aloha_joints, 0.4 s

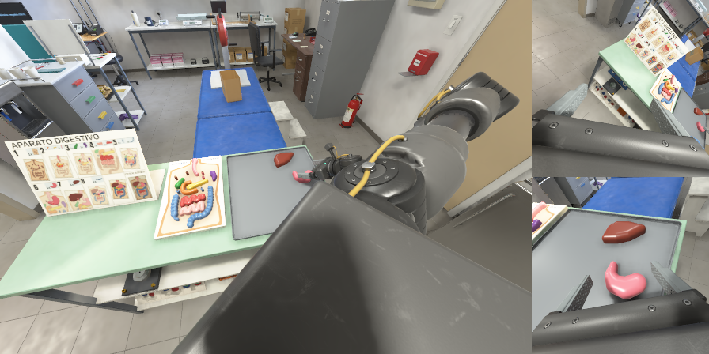R joints 59 105 -129 116 32 -13 -102, 311 -610 912, 78 -8 -62, -10 -99 0, 103. L joints 63 115 -43 143 -44 8 -43, 375 432 1214, 72 -30 -63, -13 -95 29, 110. Torso joints 794. Base. Head -50 49. Camera 100 -60 1487, 42 -51 -75, -77 -64 0
[1.094, 2.001, -0.752, 2.495, -0.761, 0.140, -0.758, 1.00, 1.024, 1.826, -2.249, 2.033, 0.561, -0.222, -1.781, 0.94, 0.794, 0.000, 0.000, 0.000, -0.875, 0.849]

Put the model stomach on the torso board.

[1.093, 2.000, -0.751, 2.495, -0.762, 0.139, -0.757, 1.00, 1.024, 1.802, -2.281, 2.006, 0.599, -0.212, -1.780, 0.94, 0.794, 0.000, 0.000, 0.000, -0.875, 0.849]
